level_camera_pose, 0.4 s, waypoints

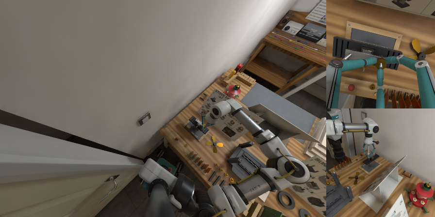R 333 856 292, 0 100 0, 44 0 -90, 18, tips 0 -15 198, 14 8 199, -13 7 199. Base. Camera 1021, 0 88 47, 100 0 0
R583714323500600500544500410018t500500500i500500500m500500500 B500500500

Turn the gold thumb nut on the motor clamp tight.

R584714323500600500443500418004t500519493i473484488m527487489
